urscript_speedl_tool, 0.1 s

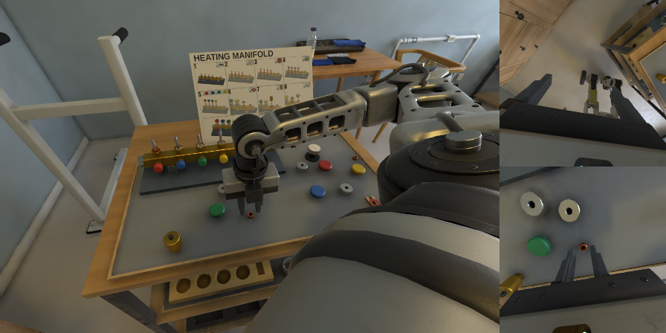R 1 424 304, 0 100 0, 98 0 20, 28. L -425 197 -60, 0 100 0, 69 0 73, 110. Base. Head -47 43. Camera 1270, 0 69 73, 100 0 0

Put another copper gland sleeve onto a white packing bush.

speedl(in_tool([0.002, 0.006, 0.053, 0.00, 0.00, 0.00]), a=5) # right
rq_move(190) # right
speedl(in_tool([0.000, 0.000, 0.000, 0.00, 0.00, 0.00]), a=5) # left
rq_move(0) # left
set_base([0.000, 0.000, 0.00])
set_head([0.00, 0.00])
